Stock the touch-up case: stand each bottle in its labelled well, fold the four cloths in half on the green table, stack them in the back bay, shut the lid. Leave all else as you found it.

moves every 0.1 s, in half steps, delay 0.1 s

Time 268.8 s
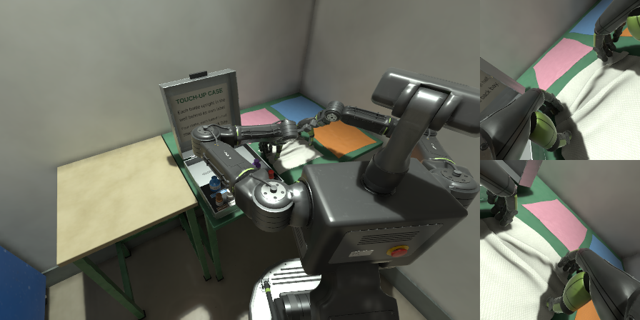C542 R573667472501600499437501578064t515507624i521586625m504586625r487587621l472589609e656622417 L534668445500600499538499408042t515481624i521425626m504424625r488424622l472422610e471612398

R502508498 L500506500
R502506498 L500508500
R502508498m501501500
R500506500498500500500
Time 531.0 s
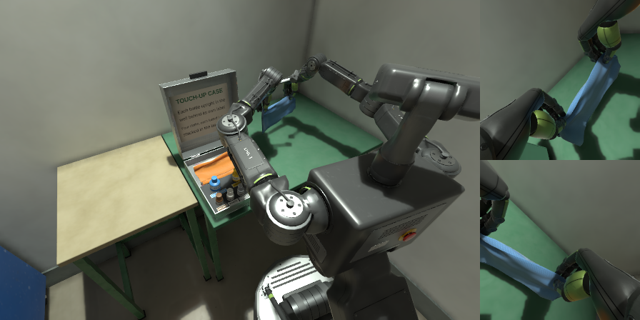C542 R560635517502600502438500578000t516542622i521557625m504557625r488554622l472555609e623602441 L525635488504600501528500404000t515456623i521443626m504445625r487449621l472448609e493601397

hold
hold
hold
hold
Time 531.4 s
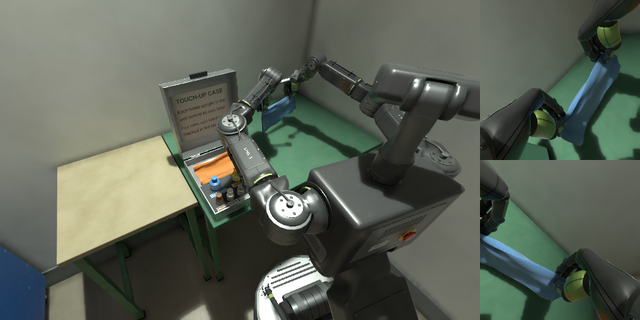C542 R560635517502600502438500578000t516542622i521557625m504557625r488554622l472555609e623602441 L525635488504600501528500404000t515456623i521443626m504445625r487449621l472448609e493601397

R501494484 L499494486
R502492468 L498492472
R503488456500498500500 L497488460
R502486448 L498488452500498502500
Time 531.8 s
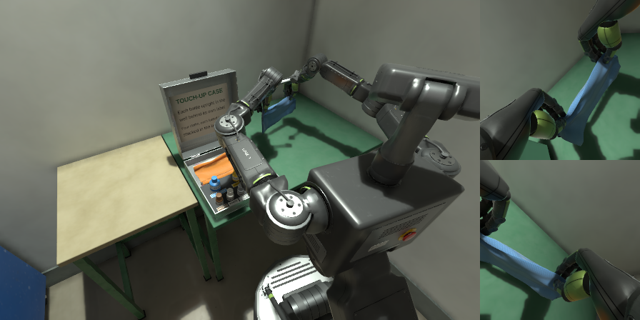C542 R560634514502600502438500578000t516542622i521557625m504557625r488554622l472555609e626602441 L525635485504600501528500404000t515456623i521443626m504445625r487449621l472448609e491601396

R502486444498498502500 L496486448
R502488442 L496486448
R502488442 L496488450
R500488444498498500500 L498488450
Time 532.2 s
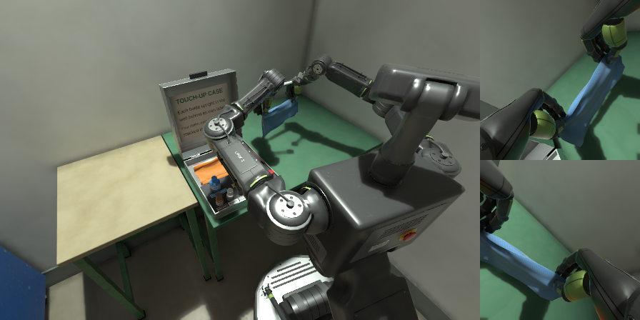C542 R560632502501600502437499577000t516542622i521557625m504557625r488554622l472555609e636602441 L525632474503600502529501404000t515456623i521443626m504445625r487449621l472448609e483601392

R498488444e522490496 L496488448498498500500
R496488444498498502500 L492488448498498502500e474490480
R492488442498498502500 L488488451e472488476
R488490443498498500500 L484490451
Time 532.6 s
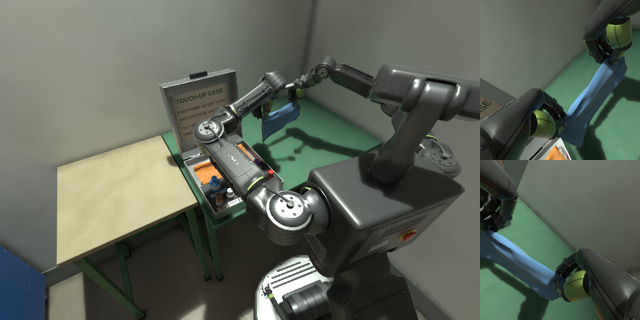C542 R560630490500600501436499577000t516542622i521557625m504557625r488554622l472555609e643601440 L524630464502600501530501405000t515456623i521443626m504445625r487449621l472448609e476600387

R484492443498498500500 L478492450
R478490444 L474490448
R472492444 L470492446
R466494444 L466494446
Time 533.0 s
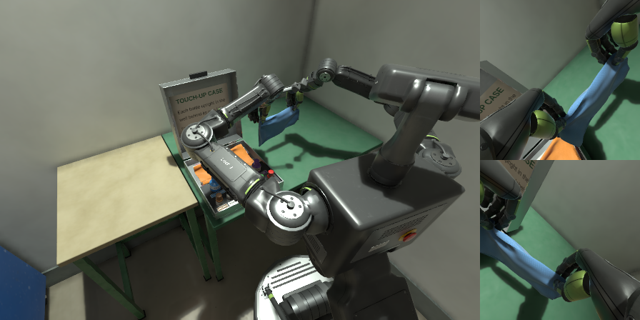C542 R556628478500600500435500576000t516542622i521557625m504557625r488554622l472555609e644600439 L519629453502600501530500405000t515456623i521443626m504445625r487449621l472448609e469599380

R462494447 L460496449
R460496449 L456498451
R458498449 L456498453
R458498449 L456498453
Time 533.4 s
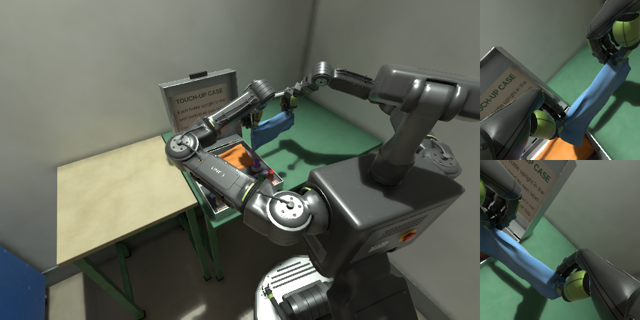C542 R548627467500600500435499576000t516542622i521557625m504557625r488554622l472555609e638599440 L511628442502600501530500405000t515456623i521443626m504445625r487449621l472448609e460601370

R458496451e460486501 L456496453e470500446
R458498451e458486499 L456496455e472498444
R456498453e456490499 L456498455
R456498453e454490498 L454498455
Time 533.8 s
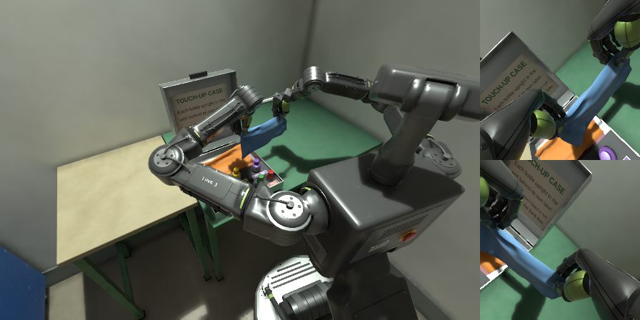C542 R538627456500600500435500576000t516542622i521557625m504557625r488554622l472555609e630596440 L501628432502600501530500405000t515456623i521443626m504445625r487449621l472448609e453601358

R458498455 L457498457
R459500457 L459500459
R461500461 L459500461
R463500463 L461500463
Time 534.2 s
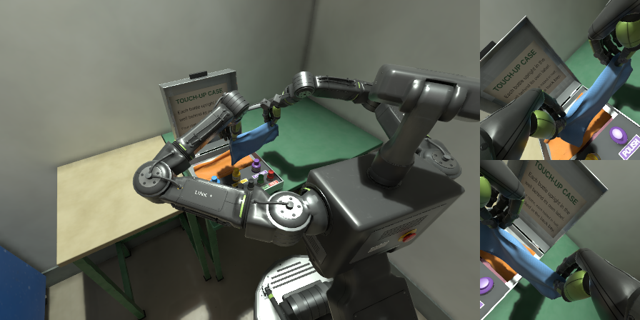C542 R528628447500600500435500576000t516542622i521557625m504557625r488554622l472555609e619595440 L490628422502600501530500405000t515456623i521443626m504445625r487449621l472448609e448603345

R463502465 L461502465
R461502465 L461502467
R461502465 L459502467
R461502467500498500500 L461502467
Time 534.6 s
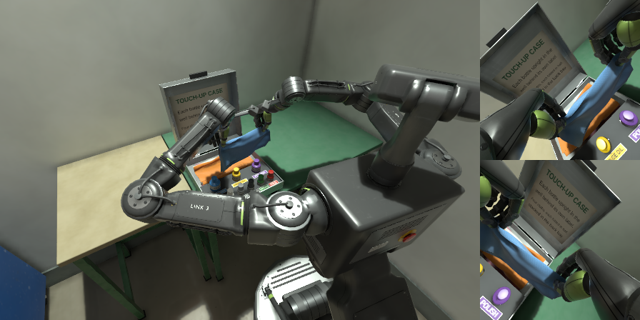C542 R519628439500600500435500576000t516542622i521557625m504557625r488554622l472555609e609594438 L481629415502600501530500405000t515456623i521443626m504445625r487449621l472448609e446605332

R461502467 L461502467
R463502467 L462502469
R470502472e465492485 L468500474
R476500480 L476500480
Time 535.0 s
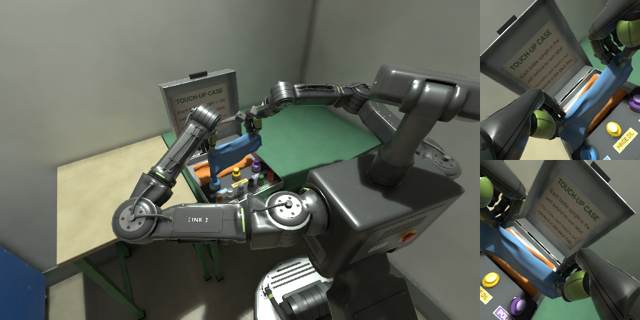C542 R510629432500600500435500576000t516542622i521557625m504557625r488554622l472555609e600594435 L472630408502600501530500405000t515456623i521443626m504445625r487449621l472448609e445606320

R489498489 L489498489
hold
hold
hold
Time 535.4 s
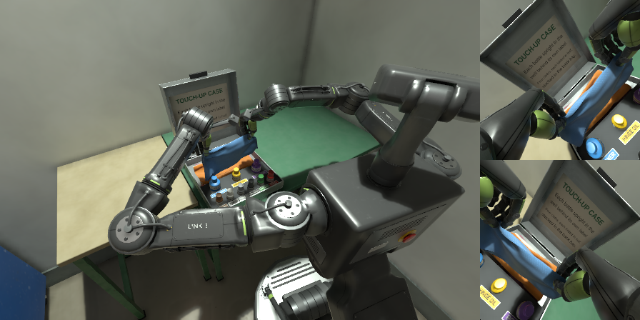C542 R506630429500600501435500576000t516542622i521557625m504557625r488554622l472555609e596593433 L468630405502600501530500405000t515456623i521443626m504445625r487449621l472448609e446607316

hold
R502498498 L502498498
L504498498
R504500500
L504498500
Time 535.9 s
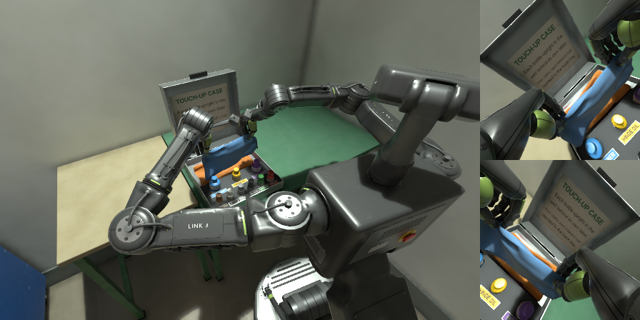C542 R506630429500600500435500576000t516542622i521557625m504557625r488554622l472555609e596593433 L468630405502600501530500405000t515456623i521443626m504445625r487449621l472448609e446607316

R504498500
hold
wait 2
R504510498498500500500 L502508500
R502522498 L500518504498500500500
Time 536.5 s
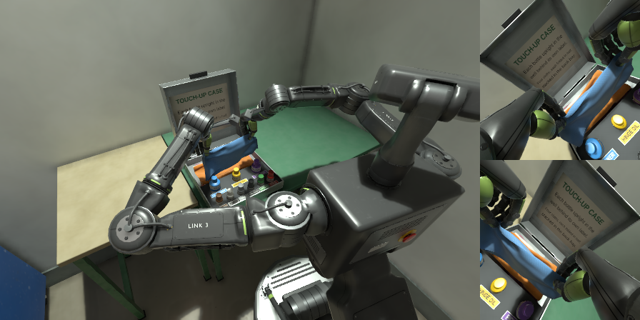C542 R507630429500600500435500576000t516542622i521557625m504557625r488554622l472555609e596593433 L469630405502600500530500405000t515456623i521443626m504445625r487449621l472448609e446607316

R502530500498500498500 L498524506
R502530500 L498526506498500500500
R502532500498500498500 L498528504498500500500
R502532500 L498528506498500500500
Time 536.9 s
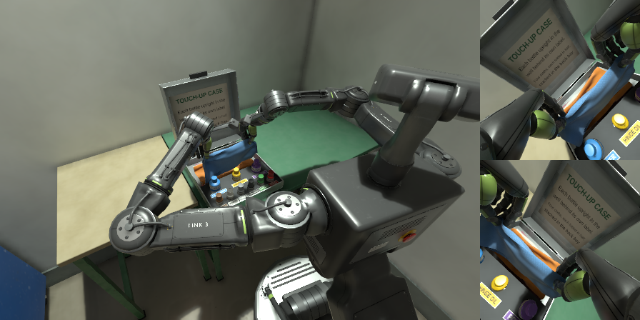C542 R506636429501600499435502576000t516542622i521557625m504557625r488554622l472555609e596596434 L468636406502600499530498405000t515456623i521443626m504445625r487449621l472448609e446608316

R498528504 L497524508
R497524508 L497520510
R495518512 L493516513
R493516515502500502500 L493514515502500502500
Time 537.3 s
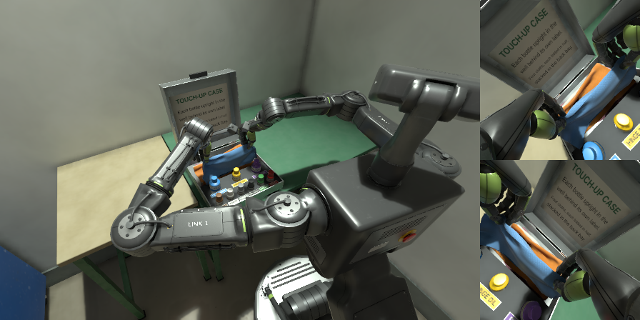C542 R506643430502600498434503576000t516542622i521557625m504557625r488554622l472555609e596600434 L467642408502600498530497405000t515456623i521443626m504445625r487449621l472448609e446609317

R491512517 L493514517
R491510517502502502500 L491512517504500500500
R491510519 L491510517504500500500
R491510519502500502500 L491510517
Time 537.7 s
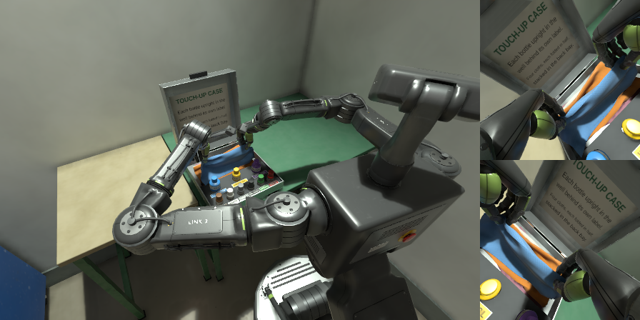C542 R503646434501600499435501576000t516542622i521557625m504557625r488554622l472555609e595603434 L465645412502600500530499405000t515456623i521443626m504445625r487449621l472448609e445610318

R491512517 L491512519502500502500
R493514517502500502500e492504497 L491514517
R493514517e498500498 L491514515502498502500e498500506
R493512515502500502500e494508498 L493516513e498498506
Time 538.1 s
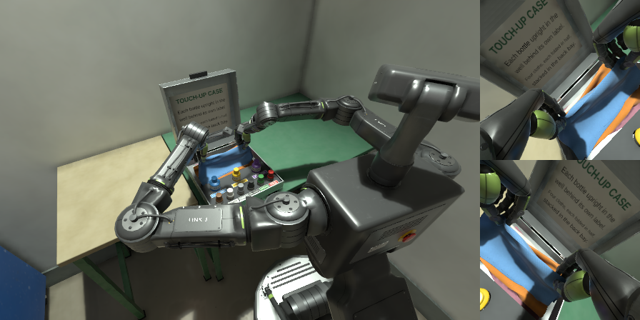C542 R501650438500600500435500576000t516542622i521557625m504557625r488554622l472555609e594604434 L462649416502600501530500405000t515456623i521443626m504445625r487449621l472448609e445611321

R493514513502500502500e496510498 L495514514502500502500e499500508
R493516513e492512497 L495518512
R495516512502500502500 L495518510504500500500
R497516508502500504500 L497520508504500500500
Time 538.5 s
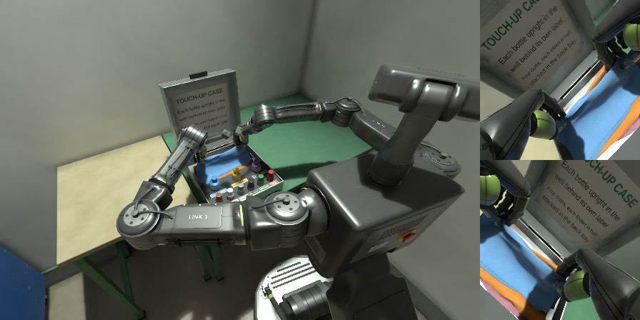C542 R499653442499600501435499576000t516542622i521557625m504557625r488554622l472555609e593606433 L460653420501600502530501405000t515456623i521443626m504445625r487449621l472448609e445611323

R498518506 L496520506502500502500
R498516506502500502500 L498518506502500502500
R500508504 L500510504
hold
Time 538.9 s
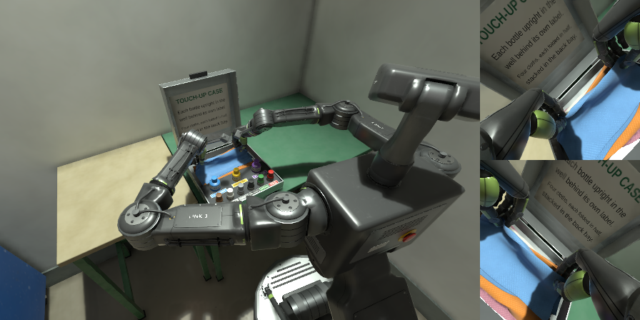C542 R498658444498600503435497576000t516542622i521557625m504557625r488554622l472555609e592609433 L459658422501600504530503405000t515456623i521443626m504445625r487449621l472448609e445612323

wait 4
R502498500 L502496500
hold
hold
hold
R500496502 L500498504502500500500t501495498l500499500
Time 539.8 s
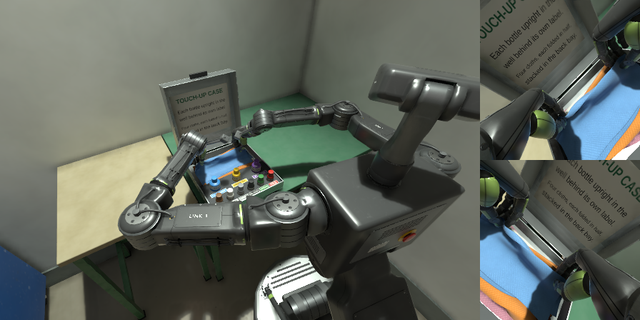C542 R498658444498600503435496576000t516542622i521557625m504557625r488554622l472555609e592609433 L459658422501600504530503405000t515456623i521443626m504445625r487449621l472448609e445613323

R498496504502500502500 L499498508504500502500t500501500i500503499m500499500r500496500l500495500
R496498506502500504500t500502499i499497499m500500499r500501500l500501500 L499496508t500508501i500499499m500496500r500492500l500493500
R496498506502500504500t499495501i500502500m500503500r500506500l500506500 L498496506502500502500t500511502i500495500m500493501r500489500l500492500
R498498506504500504500t499490502i500505501m500505501r500509500l500507500 L499496508504500502500t500512501i500493500l500493500
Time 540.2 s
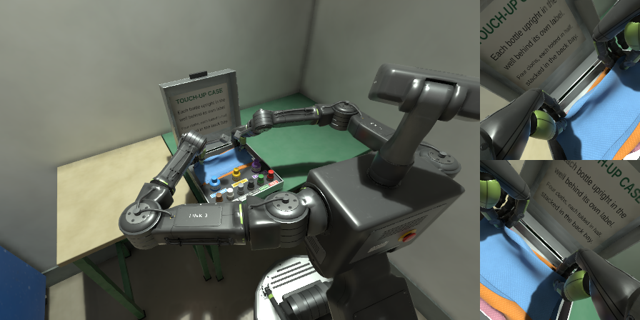C542 R497658445496600504435494576001t516541622i521557625m504557624r488554622l472556609e592609433 L458658424500600506530505405002t515460623i521444625m504443624r487444621l472442609e445613324

R498498504t499487502i500508501m500507501r500509500l500508500 L501496508504500502500t500509501i500493501m500495501r500494500l500492500
R496498504502500502500m500506501r500507500l500508500 L501496508504500502500m500496500r500496500l500493500
R496496504502500504500t500494501i500505500m500505500r500506500l500507500 L499498508504500502500t500505500i500496500m500495500r500495500l501493500
R496496504504500504500t500496500i500504500m500504500r500505500l500506500 L496498506504500502500t500504500i500496500m500495500r500495500
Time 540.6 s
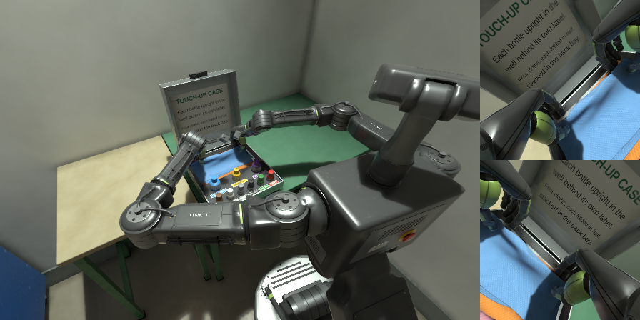C542 R495658447494600506435492575021t515529624i521564626m504564625r488564622l472566609e592610433 L457658426499600509530509405020t515471625i521436626m504436625r487436621l472433609e445613325

R496498506t500496500i500505500m500504500r500505500l500505500 L498496506t500504500i500496500m500496500r500496500l500496500
R496498506502500502500t500495500i500505500m500504500r500504500l500504500 L499496508504500502500t500504500i500496500m500496500r500496500l500496500
R496496504502500504500i500503500m500503500l500503500 L499496508i500497500
L500498504502500500500
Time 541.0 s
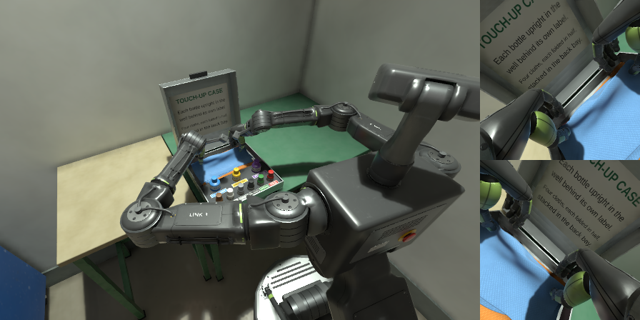C542 R494658449493599509435489575031t515524624i521570626m504569625r488570622l472572609e591610433 L456658428498599512530512405030t515475624i521431626m504431625r487430621l472428609e445613325

R502498500
hold
hold
R506488496 L506488494
R507478491 L507478489
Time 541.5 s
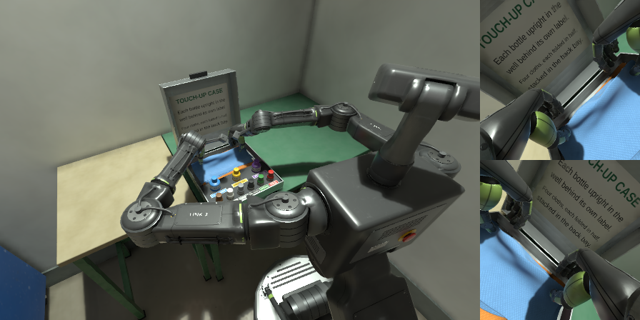C542 R494658449492599509435488575033t515523625i521570626m504570625r488571622l472573609e591610433 L456658428498599512530512405032t515477624i521430626m504430625r487429621l473427609e445614325

R507470491 L509470487
R507470491 L509470487
R511472491 L509470489
R517474493i500501500m500501500r500501500l500501500e506476504 L509470489t500501500r500499500
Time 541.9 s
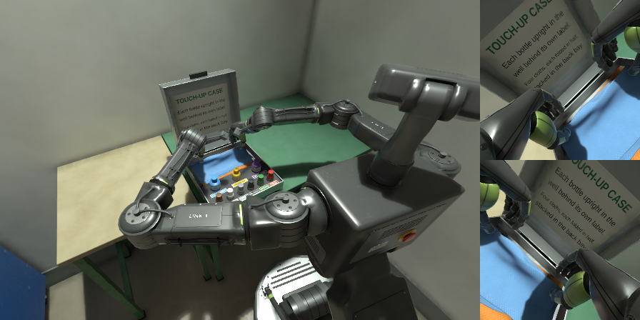C542 R495653447492599509435488575033t515523625i521570626m504570625r488571622l472573609e592608433 L457653426498599512530512405032t515477624i521430626m504430625r487429621l473427609e445612323

R528470496e521474508 L511468487500498500500
R538468499500500498500t500499500i500502500m500502500r500502500l500502500e531480512 L513464487500496502500i500499500m500499500l500499500
R548466500e533486514 L513462485498494502500
R552466500498500498500t500498500i500502500m500502500r500502500l500502500e541488515 L515462485498494500500t500501500i500499500r500499500
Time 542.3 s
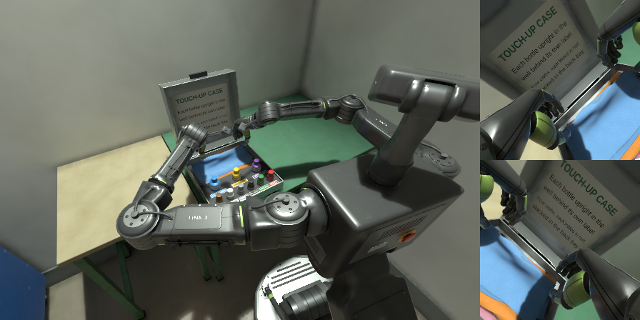C542 R500647446492599509435488575034t515523625i521571626m504571625r488572622l472574609e597603435 L459646424498599512531512406033t515477624i521430626m504429625r487428621l473427609e445611322

R552466500e541482513 L515462485498494500500
R552466500498500498500t501498500i500502500m500502500r500502500l500502500 L513460485498496500500i500499500m500499500l500499500
R550466500i500501500m500501500 L513460485498496500500
R548468500498500498500t500498500i500501500m500501500 L513464485498494500500t500501500
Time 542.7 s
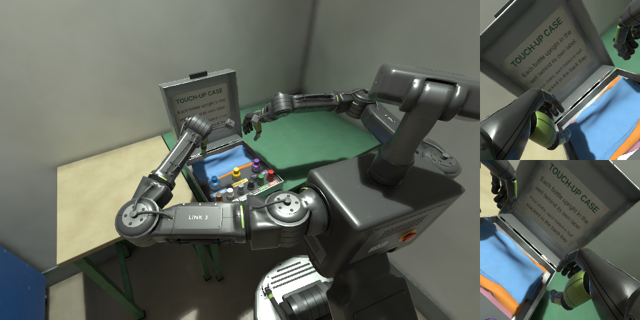C542 R511640446493599508435489575038t515521625i521573626m504573625r487574622l472576609e607600438 L462638420497599511535511407034t515478624i521428626m504428625r487427621l473426609e445609322

R540474501 L513470487
R530480500t500499500 L511476491498498502500
R516488499 L506486496
L502494498500500500500
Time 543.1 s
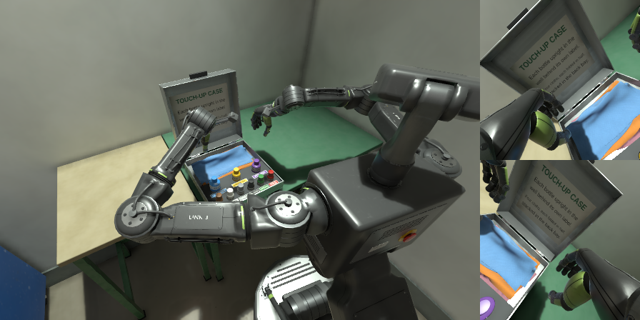C542 R520634447494600507435491575040t515519625i521574626m504574625r487575622l472577609e615597439 L464632418496599510538510408036t515479624i521428626m504428625r487427621l473425609e445607323

hold
hold
R504496498
R504488500e500486498 L504490500e500488500
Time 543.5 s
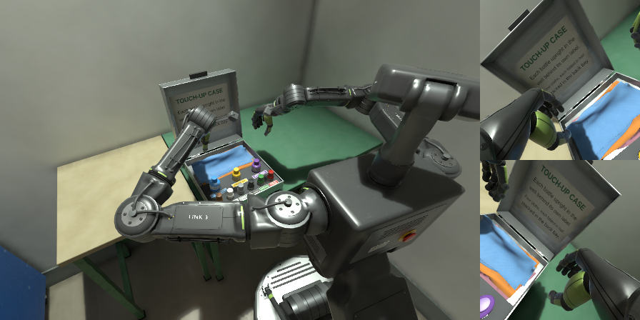C542 R520634447494600507435491576040t515519624i521574626m504574625r487575622l472577609e615597439 L464631418496599510538510408036t515479624i521428626m504428625r487427621l473425609e445607323

R504476500e498474498 L504474500e500474500
R502460500e496466500 L502458498e500466500
R502448498500500500500e496456500 L502450498e500460502
R502448498e496452498 L502448500e500456502
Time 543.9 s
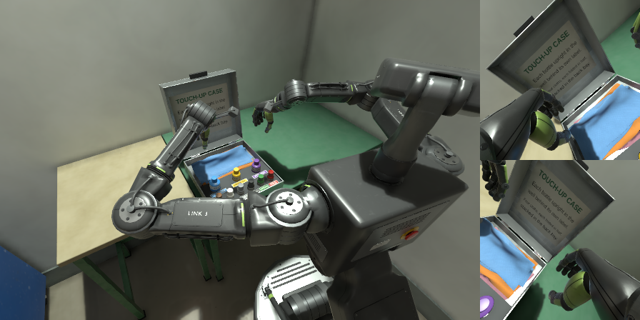C542 R520629447494600507435491576040t515519624i521574626m504574625r487575622l472577609e615592439 L464626418496599510538510408036t515479624i521428626m504428625r487427621l473425609e445603324

R502458498e498460500 L504458500e500460500
R504458498e498462500 L504458498e500460500
R504456500e498458500 L504456498e500458500
R504456500e498456500 L502454500e500456500
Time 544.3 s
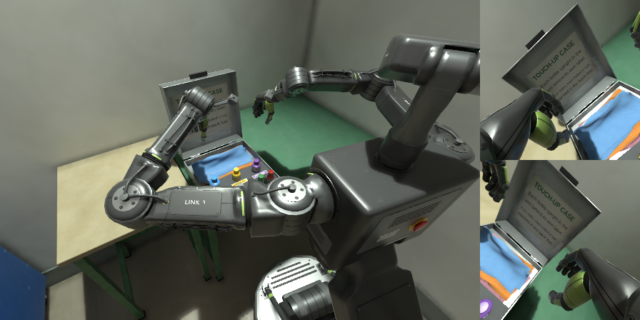C542 R520619447494600507435491576040t515519624i521574626m504574625r487575622l472577609e615583439 L464616418496599510538510408036t515479624i521428626m504428625r487427621l473425609e445593324

R502458500e498458500 L502456500e500456500
R502462498e498460500 L502462498e500458498
R502476498e498472500 L504476498e500468496
hold
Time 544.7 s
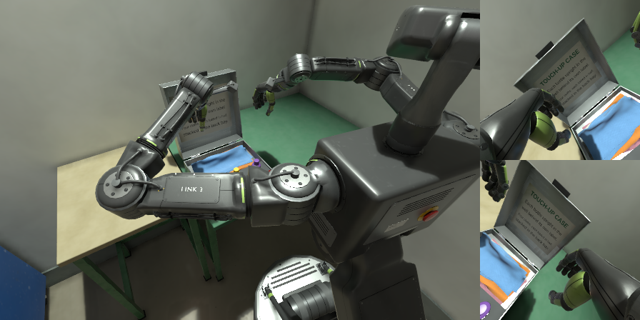C542 R520610447494600507435491576040t515519624i521574626m504574625r487575622l472577609e615573439 L464607418496599510538510408036t515479624i521428626m504428625r487427621l473425609e445584323

L502496498
hold
hold
hold
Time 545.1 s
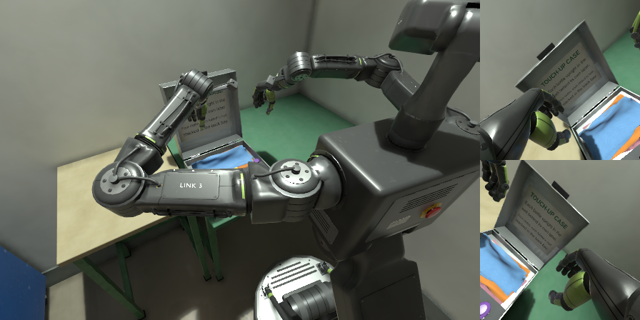C542 R520609447494600507435491576040t515519624i521574626m504574625r487575622l472577609e615572439 L464607418496599510538510408036t515479624i521428626m504428625r487427621l473425609e445582323

R514498503 L506484506500498500500
R529498508 L509470511
R543500515 L511456517500498500500
R556502518 L514444521500496498500
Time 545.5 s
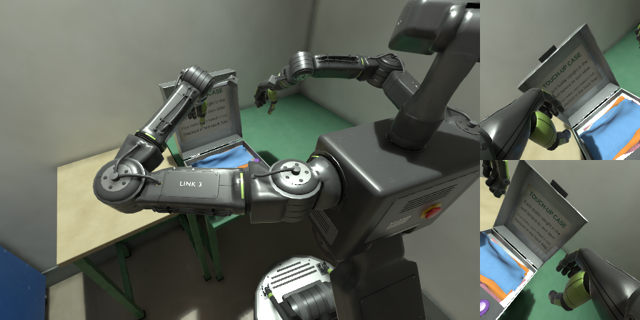C542 R523609448494600507435491576040t515519624i521574626m504574625r487575622l472577609e618572440 L464604419496599510539510408036t515479624i521428626m504428625r487427621l473425609e445581326

R566504521 L514432529500494498500
R572506525 L515424533500494498500
R576508524e572504497 L515424537500494498500
R576506524 L513426543500494500500
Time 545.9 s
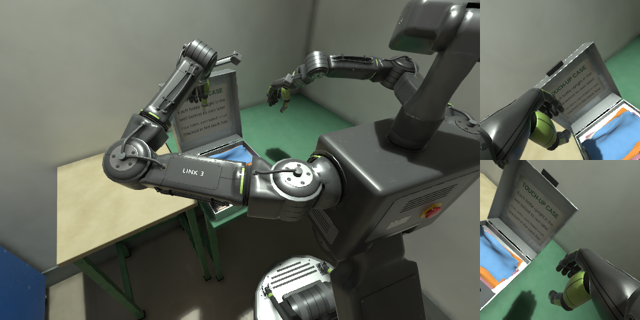C542 R536610452494600507435491576040t515519624i521574626m504574625r487575622l472577609e632575441 L467590425498600509543509410036t515479624i521428626m504428625r487427621l473425609e447576337

R574506524 L510430549
R574508522 L504436554
R572508523 L499446560500500500500
R568508523502502500500 L495456565e532466558
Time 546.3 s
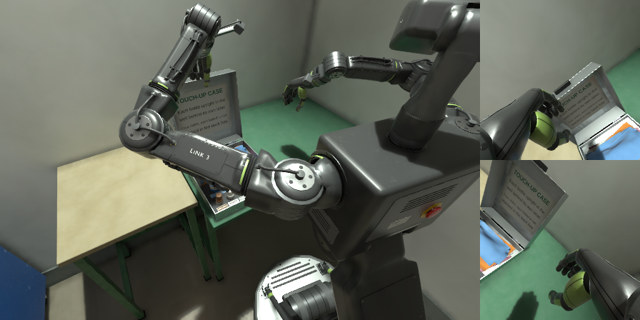C542 R552613458494600507435491576040t515519624i521574626m504574625r487575622l472577609e648577438 L468575437498600509545509411036t515479624i521428626m504428625r487427621l473425609e452569352

R558508518504510502500 L491472565496498496500e536468557
R549506514506520506500 L485484561493494490500
R541506511508524505500 L478496560491494489500
R537506509508524505500 L476502558491494491500t500499500i500501500m500501500r500501500l500501500
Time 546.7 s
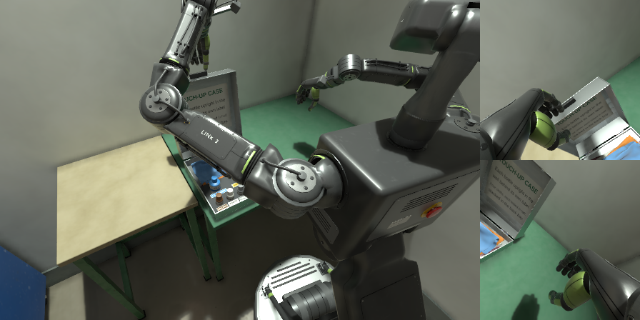C542 R565615462492599510441487580040t515519624i521574626m504574625r487575622l472577609e660579434 L466568451501600505547504412036t515479624i521428626m504428625r487427621l473425609e460562365

R531504508508522505500 L478506552493494492500
R529504508506518504500 L481510544495494492500
R523502506504510502500 L484514531
R518500505502504500500 L488516523500498500500
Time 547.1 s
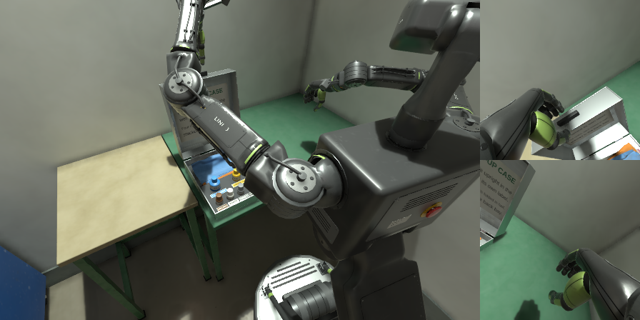C542 R572616465491598517456480587040t515519624i521574626m504574625r487575622l472577609e665581432 L461570463509600498551494414034t515478624i521429626m504429625r487428621l472426609e470559376

R512498503e510496495 L489518515500500500500
R510498501e506496496 L491518511
Re504498498 L494512504
hold
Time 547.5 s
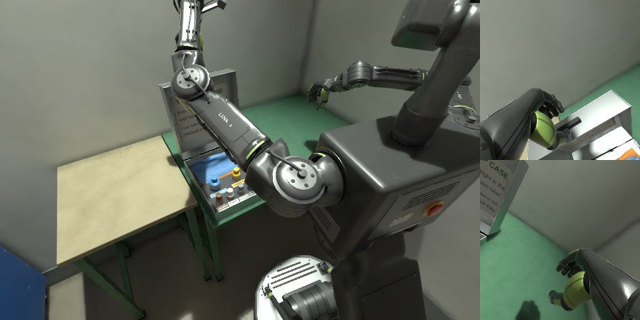C542 R576616466491598518457480588040t515519624i521574626m504574625r487575622l472577609e668581431 L459574467509600498551494414034t515478624i521429626m504429625r487428621l472426609e472559380

hold
hold
hold
R500498500
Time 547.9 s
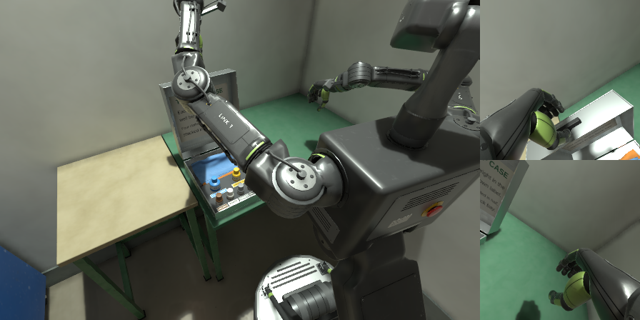C542 R576616466491598518457480588040t515519624i521574626m504574625r487575622l472577609e668581430 L459575467509600498551494414034t515478624i521429626m504429625r487428621l472426609e472560380

hold
L500498496
L500498496
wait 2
L502508496t500499500i500501500m500501500r500501500l500501500
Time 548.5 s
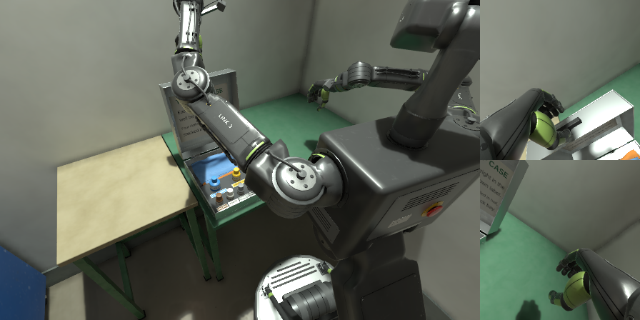C542 R576616467491598518457480588040t515519624i521574626m504574625r487575622l472577609e668581430 L458575467509600498551494414034t515478624i521429626m504429625r487428621l472426609e472560380

L502518494r500502500l500502500
L500520494t501495499i500503499m500502499
L502520494t500497500i500503500m500503500r500502500l500503500
L502518494t500496500m500501500l500502500
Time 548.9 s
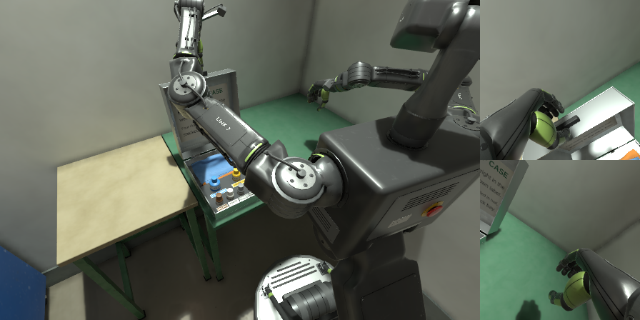C542 R576616467491598518457480588040t515519624i521574626m504574625r487575622l472577609e668581430 L459579467509600498551494414030t515475624i521431625m504430625r487430621l472428609e470562378

L502516494i500503500m500503500r500503500l500503500
L502510496t500497500i500502500m500501500
L502508496i500503500m500504500r500504500l500503500
L502508496t500497500i500502500m500501500
